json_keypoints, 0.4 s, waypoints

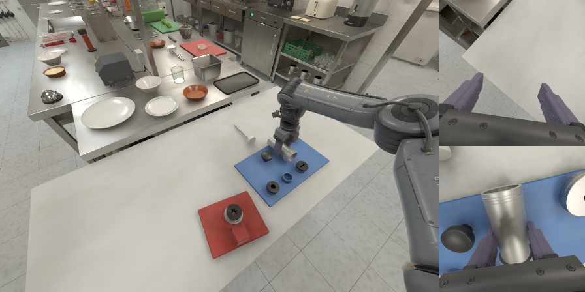R 540 -489 38, -12 -1 -99, 12 -99 0, 50. L 487 413 318, 44 -32 -84, -77 -62 -16, 94. Base. Camera 230 -33 616, 59 -28 -76, -43 -91 0
{"right": {"points": [554.0, -488.0, 157.5, 535.9, -454.6, 38.5, 544.1, -523.8, 38.2]}, "left": {"points": [434.6, 451.6, 418.7, 443.5, 377.8, 308.5, 531.0, 448.4, 327.3]}, "base": [0.0, 0.0, 0.000]}

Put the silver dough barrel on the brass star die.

{"right": {"points": [549.7, -479.1, 193.2, 537.2, -450.4, 73.6, 545.7, -509.4, 73.4]}}
